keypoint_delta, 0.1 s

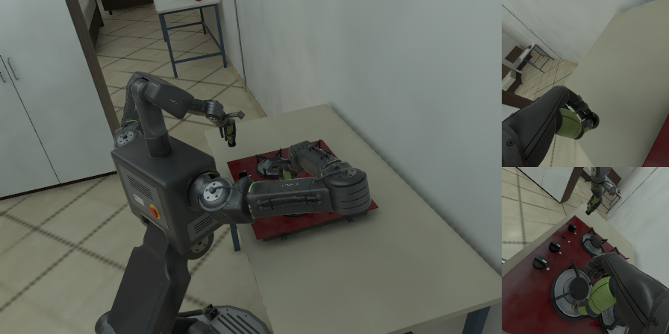R 30 843 1108, -2 100 2, -26 -2 97, 61, tips 15 9 124, 21 84 125, 4 84 126, -12 85 122, -27 87 109. L -186 898 1555, 0 100 1, -21 1 -98, 7, tips 15 -37 124, 20 -59 125, 4 -59 125, -13 -53 122, -28 -56 109. Base. Camera 983, -6 56 83, 99 11 0

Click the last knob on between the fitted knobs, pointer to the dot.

R512505493500499504502501495t500500500i500500500m500500500r500500500l500499500 L506494471497500509503500491t501487496i500508497m500504498r500501500l500500500 B500500500
